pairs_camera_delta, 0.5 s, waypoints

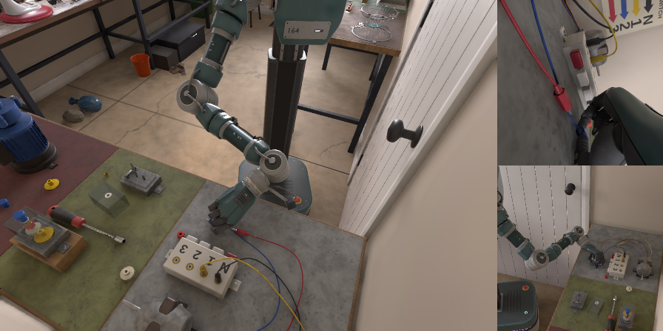R -90 156 740, -67 48 56, -35 46 -81, 1, tips 13 35 105, 18 57 109, 7 45 63, -10 42 56, -22 42 51. Base. Camera 655, 2 -67 -74

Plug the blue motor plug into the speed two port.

position x=-4 y=-4 z=-18 rotation rx=-4.7 ry=+7.3 rz=-4.7 grip=+1 thumb thumb_x=+5 thumb_y=+9 thumb_z=-5 index index_x=+3 index_y=-15 index_z=-10 middle middle_x=+0 middle_y=+1 middle_z=-2 ring ring_x=+0 ring_y=+2 ring_z=-2 little little_x=+0 little_y=+1 little_z=-1 | base forward=+0 left=+0 turn_left=+0.0
